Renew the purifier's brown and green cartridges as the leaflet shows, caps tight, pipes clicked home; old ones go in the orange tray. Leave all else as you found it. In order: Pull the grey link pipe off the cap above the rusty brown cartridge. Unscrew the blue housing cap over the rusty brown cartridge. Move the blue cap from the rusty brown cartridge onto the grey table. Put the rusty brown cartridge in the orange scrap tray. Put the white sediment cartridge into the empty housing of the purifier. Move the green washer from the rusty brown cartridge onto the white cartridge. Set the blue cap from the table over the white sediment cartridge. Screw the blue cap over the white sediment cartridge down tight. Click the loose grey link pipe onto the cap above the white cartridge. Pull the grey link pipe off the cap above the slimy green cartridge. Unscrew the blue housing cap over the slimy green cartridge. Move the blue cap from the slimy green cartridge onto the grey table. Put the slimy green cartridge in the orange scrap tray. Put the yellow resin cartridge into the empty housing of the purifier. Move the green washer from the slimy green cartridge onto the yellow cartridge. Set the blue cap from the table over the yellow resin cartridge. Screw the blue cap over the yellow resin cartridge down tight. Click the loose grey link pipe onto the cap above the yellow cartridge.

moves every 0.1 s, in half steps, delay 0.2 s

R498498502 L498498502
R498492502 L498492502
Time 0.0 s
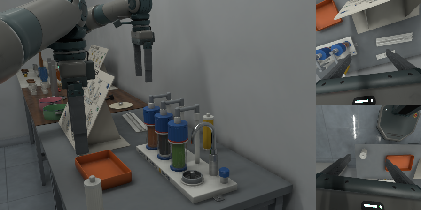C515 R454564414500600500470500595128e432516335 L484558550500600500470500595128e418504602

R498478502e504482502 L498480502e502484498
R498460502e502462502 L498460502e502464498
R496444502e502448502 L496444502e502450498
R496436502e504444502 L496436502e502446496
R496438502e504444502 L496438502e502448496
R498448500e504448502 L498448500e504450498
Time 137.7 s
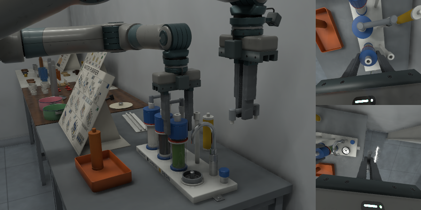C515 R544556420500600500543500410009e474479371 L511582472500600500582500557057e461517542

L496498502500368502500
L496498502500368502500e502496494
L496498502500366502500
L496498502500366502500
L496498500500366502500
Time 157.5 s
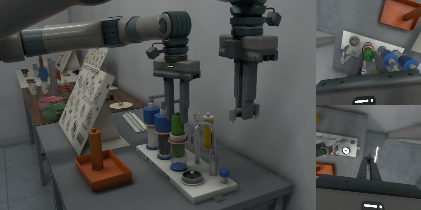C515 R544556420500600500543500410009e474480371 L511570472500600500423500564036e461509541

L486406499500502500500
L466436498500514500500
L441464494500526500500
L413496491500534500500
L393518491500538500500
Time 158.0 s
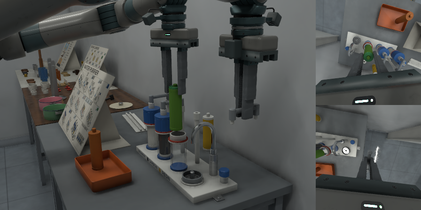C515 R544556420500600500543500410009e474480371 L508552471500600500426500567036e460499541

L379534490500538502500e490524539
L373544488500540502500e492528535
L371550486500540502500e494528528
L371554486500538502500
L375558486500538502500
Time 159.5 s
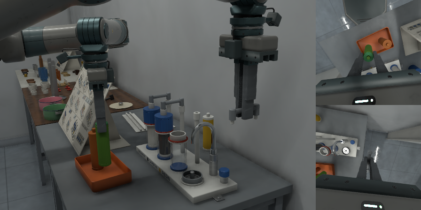C515 R544556420500600500543500410009e474480371 L457576466500600500479500598036e458515550

L498506500
L498514500
L498532500
L498544500
L498548500
L498544500
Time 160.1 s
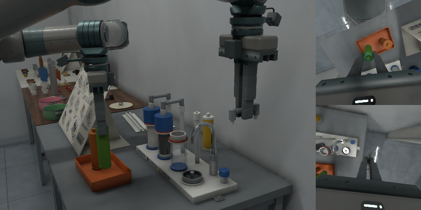C515 R544556420500600500543500410009e474480371 L457580466500600500478500598036e458518550

L498532502
L496522500
hold
L498504500
hold
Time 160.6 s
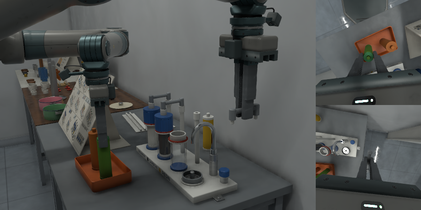C515 R544556420500600500543500410009e474480371 L457588466500600500478500598036e458523550

hold
hold
L498498500500500500516
hold
hold
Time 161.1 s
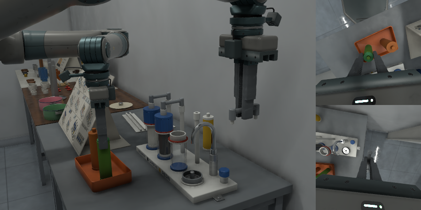C515 R544556420500600500543500410009e474480371 L457588466500600500478500598050e458523550

hold
L498494502
L498486502
L498468502
L498448500
L502432502
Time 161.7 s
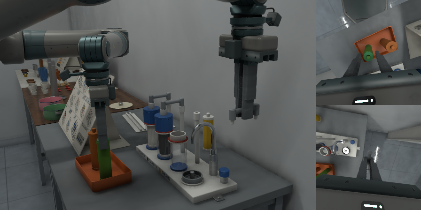C515 R544556420500600500543500410009e474480371 L457586466500600500479500598052e458522550

L508422507
L529424518502498498500
L556432535502494496500
L581444549502492496503
L598454560502492496500
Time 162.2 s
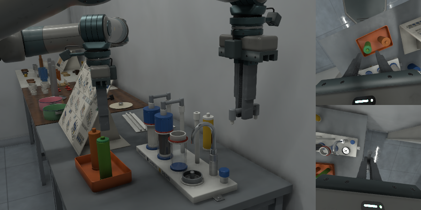C515 R544556420500600500543500410009e474480371 L462572468501600500477500597052e457512552

L608464565502492496500
L612472567502492494500
L615478569501492492500
L617482569501492492500e489492519
L617486569503490492500e495492508
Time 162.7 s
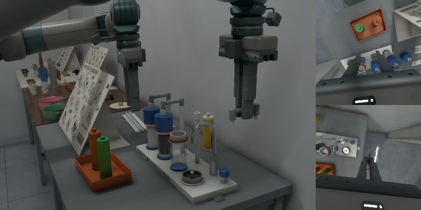C515 R544556420500600500543500410009e474480371 L484565481504600501472500596055e453509560

L619492571503490492500e498496502
L617498569503490492503e504502494
L617502571503490492500e505506492
L617508569501492492500e511508483
L617512569501492492500e514506475
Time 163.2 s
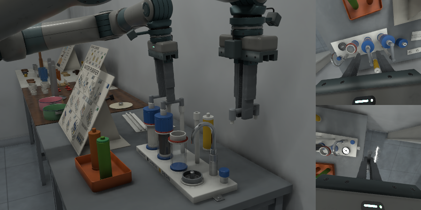C515 R544556420500600500543500410009e474480371 L509563496507600503465500594058e453508561

L614520567504492494500
L612526567503492492500
L600534558503492492500
L583542549503492492500
L558542534
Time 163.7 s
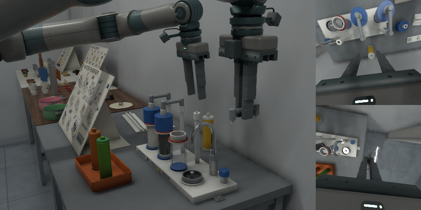C515 R544556420500600500543500410009e474480371 L533568510510599505459500591058e456510555

L533538520
L515528509
hold
hold
hold
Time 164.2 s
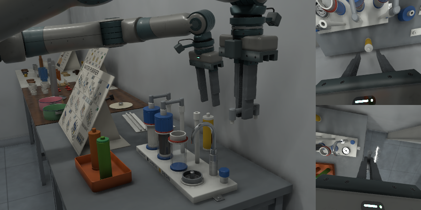C515 R544556420500600500543500410009e474480371 L541575515512599506457500590058e458514551

hold
hold
L496506500
L496516500500498500494
L494534502
L492550502
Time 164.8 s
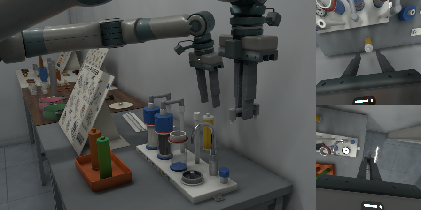C515 R544556420500600500543500410009e474480371 L541576515513599506457500590052e458515552

L492556502e500528502
L494554502
L496542500
L496530498
L498516498
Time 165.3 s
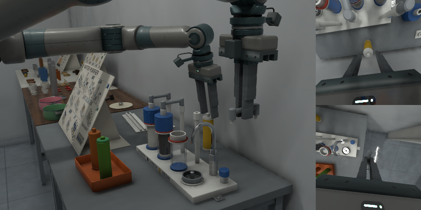C515 R544556420500600500543500410009e474480371 L540587515512599506457500590052e457520553

hold
hold
L498498500500502500492
hold
L498498500500500500492
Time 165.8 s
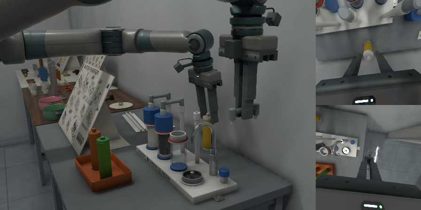C515 R544556420500600500543500410009e474480371 L541589515513599506457500590044e457521553

hold
L496498500500500500492
hold
L496498500500500500492
hold
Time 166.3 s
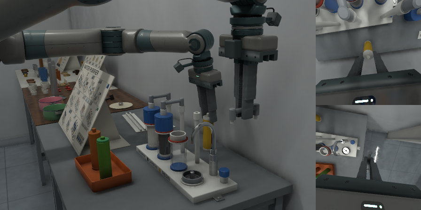C515 R544556420500600500543500410009e474480371 L541589515512599506457500590036e457521553

hold
L498488500
L498476500
L498450498
L496428498
L490400497
L484382495
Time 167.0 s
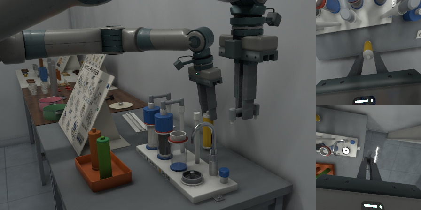C515 R544556420500600500543500410009e474480371 L541585515512599506457500590036e457518553

L473372492e496432498
L463370486e490430503
L451372481e486430507
L438376478
L426384473
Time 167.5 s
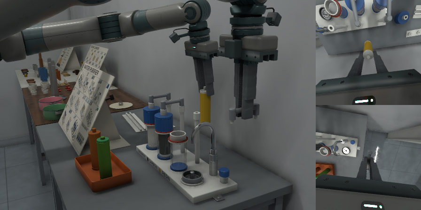C515 R544556420500600500543500410009e474480371 L536560513513599506457500590036e455504555

L416392467
L410398464e475436516
L407404462e473422510
L409416452e470414502
L416432441e475422492
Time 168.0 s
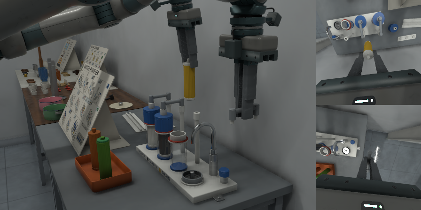C515 R544556420500600500543500410009e474480371 L521537507513599506457500590036e450491559

L431462430e491448479
L451494423e508478467
L477536415e525508454
L496566412
L515588415
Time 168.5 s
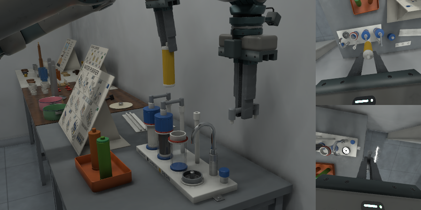C515 R544556420500600500543500410009e474480371 L506528494513599507457500590036e448480555

L523594420
L524588430
L520576443
L515556459
L510536473
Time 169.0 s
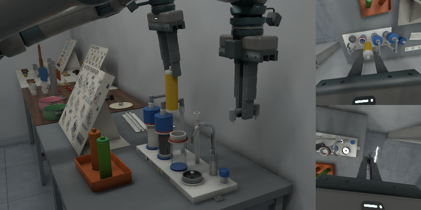C515 R544556420500600500543500410009e474480371 L510546477512599507457499590036e457489543

L503518486
hold
hold
hold
hold
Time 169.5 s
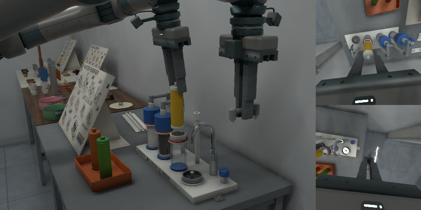C515 R544556420500600500543500410009e474480371 L512552472512599506457500590036e458492540

L498504502
L500512502498500500500
L500522502
L498528502e504516502
L498532502e502516504
L498538502
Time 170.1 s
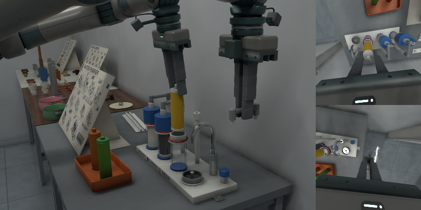C515 R544556420500600500543500410009e474480371 L512555472512599506457500590036e459494540

L498554502
L498570502
L496584502
L496588500
L496582500
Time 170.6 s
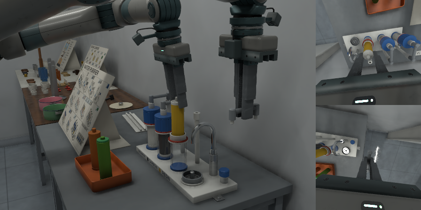C515 R544556420500600500543500410009e474480371 L512566472512599506457500590036e460501542

L498568500e504540502
L498548500
L498530500
L496516500
hold
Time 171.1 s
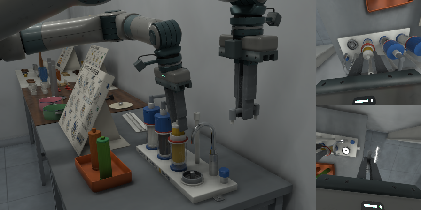C515 R544556420500600500543500410009e474480371 L512582472512599506457500590036e461509542

hold
hold
L498502502498500500512
hold
hold
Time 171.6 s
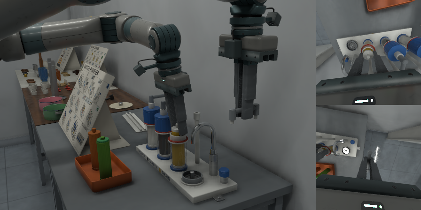C515 R544556420500600500543500410009e474480371 L512583472513599506457500590036e461509542

hold
L498494500
L498486500
L498474500
L498454500
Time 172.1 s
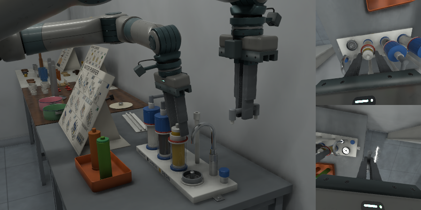C515 R544556420500600500543500410009e474480371 L512583472513599505457501590048e461509542

L496434500
L488422501
L476422498500502502500e492452501
L446438495500508504500e491460509
L415454491498512506500
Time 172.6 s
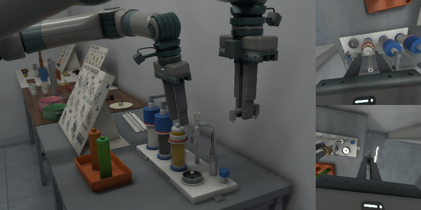C515 R544556420500600500543500410009e474480371 L511572472513599505457501590048e460502543

L385476487497514508500
L367490486497514508500
L357502485497514510500
L353508485497514510503e491502521
L355514485497516510500e493504516
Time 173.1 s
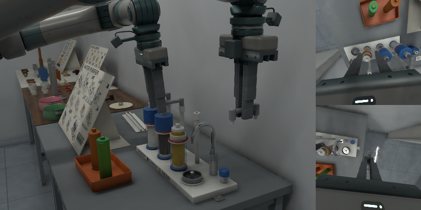C515 R544556420500600500543500410009e474480371 L492565470509600502465501594048e457498549

L359522485499516510500
L375532488499514512500
L399540490499512510500
L434540494499508508500
L462534496
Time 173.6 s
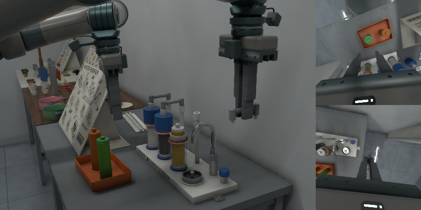C515 R544556420500600500543500410009e474480371 L463569467503600500475500597051e456500551

L482520499
hold
hold
hold
L498500500
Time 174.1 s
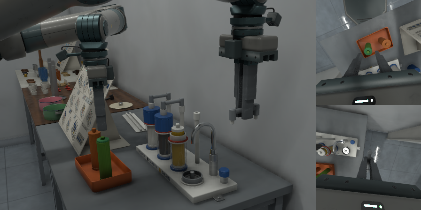C515 R544556420500600500543500410009e474480371 L457575466501600500478500598051e457503550

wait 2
L498504500500500500497
L498514500500500500493
L500528500
L500538500
L500538500
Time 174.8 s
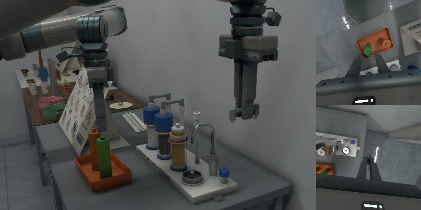C515 R544556420500600500543500410009e474480371 L457576466500600500478500597044e457505550

L498532500
L498524500
L498518500
hold
hold
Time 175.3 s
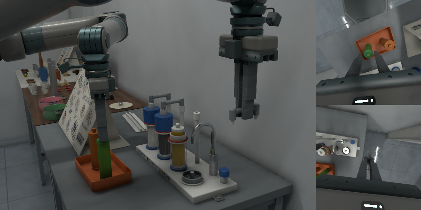C515 R544556420500600500543500410009e474480371 L457583466500600500478500597044e458509550

hold
hold
L498498500500500500496
hold
L498498500500500500496
hold
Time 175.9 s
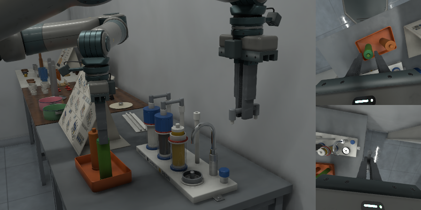C515 R544556420500600500543500410009e474480371 L457584466500600500478500597040e458510550

L498498500500500500496
hold
hold
hold
L498500502500500500496
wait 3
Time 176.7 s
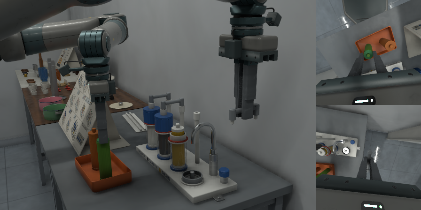C515 R544556420500600500543500410009e474480371 L457584466500600500478500598034e458510550

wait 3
L498494500
L498488500
L498476500
L498464500
L508450501
L522438505
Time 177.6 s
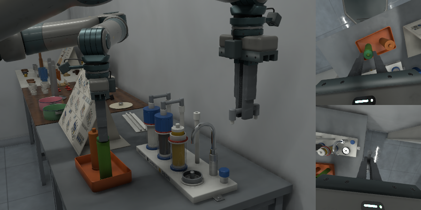C515 R544556420500600500543500410009e474480371 L457581466500600500478500597034e458508550

L555438507
L583446511
L609458513e498482498
L623468514
L629478516
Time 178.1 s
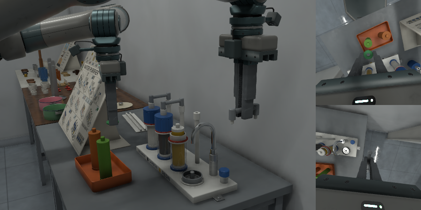C515 R544556420500600500543500410009e474480371 L470570467499600500478500598034e457502551

L633482516
L633490516
L629496516
L611510515
L589522510e516520463
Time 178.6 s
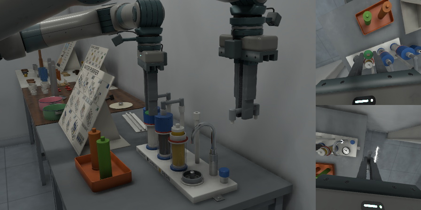C515 R544556420500600500543500410009e474480371 L498567470499600500478500597034e459503546

L559528508e510518475
L532528504e507514484
Le504516494
hold
L498502500
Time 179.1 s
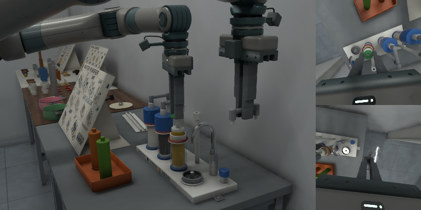C515 R544556420500600500543500410009e474480371 L511572472500600500478500597034e461505541

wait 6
L498496500
hold
hold
L498504502
L498512502
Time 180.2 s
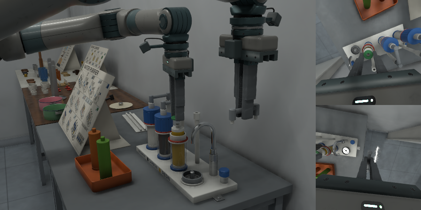C515 R544556420500600500543500410009e474480371 L511572472500600500478500597034e461506541

L498520502
L498522500
L498520500
L498520500
L498518500
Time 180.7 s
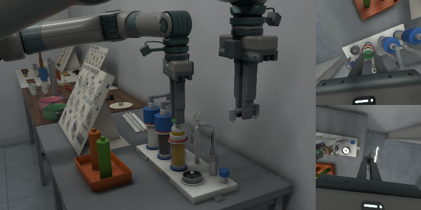C515 R544556420500600500543500410009e474480371 L511575472500600500478500597034e461508541

L498514500
L498508500
hold
hold
hold
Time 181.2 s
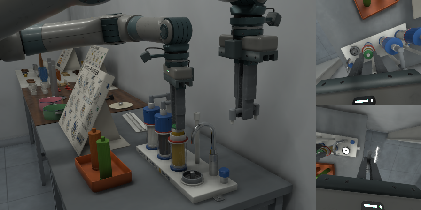C515 R544556420500600500543500410009e474480371 L511579472500600500478500597034e461510541

L498498502500500500512
hold
hold
hold
L498496500
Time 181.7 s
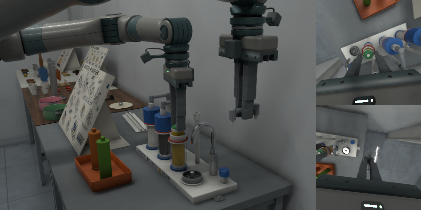C515 R544556420500600500543500410009e474480371 L511579472500600500478500597046e461510541

L498488500
L496476500
L496456500e498474496
L496438502e498462494
L495426510500498500500
L494422524500494500505
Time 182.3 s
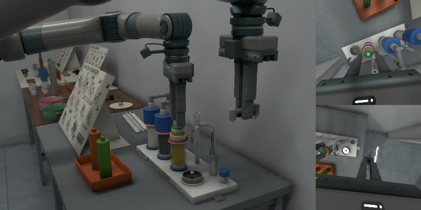C515 R544556420500600500543500410009e474480371 L511573472500600500478500597046e461506541

L485428553500482500500
L479438583498472500504
L473452608500468500500
L470462622500468500503e452484597
L468472630500468500500e446486600
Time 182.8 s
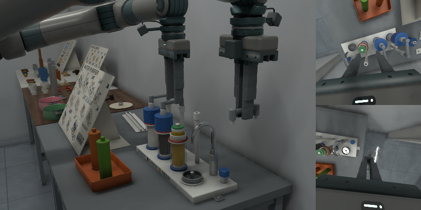C515 R544556420500600500543500410009e474480371 L508559484500600500465500594055e456499551

L466478632500468500505
L466486632500466502500
L466496632500464502504
L468510630500462502500
L468524628500460500504e433516582
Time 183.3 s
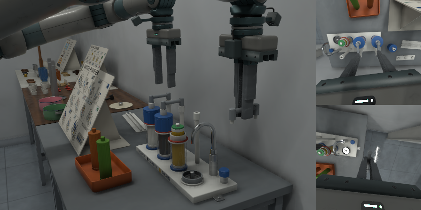C515 R544556420500600500543500410009e474480371 L502555511501600499443501582067e443497573

L470544622500462500500e437526574
L471562614502466500503
L474582600502470502500
L477596586500472500500
L482608571500476500500
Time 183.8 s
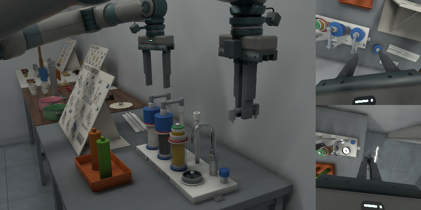C515 R544556420500600500543500410009e474480371 L496565537500600500424501565074e429504589

L484612557500482500500
L486606539502488500500e483546517
L492590525502494500503
L495568510
L498544504
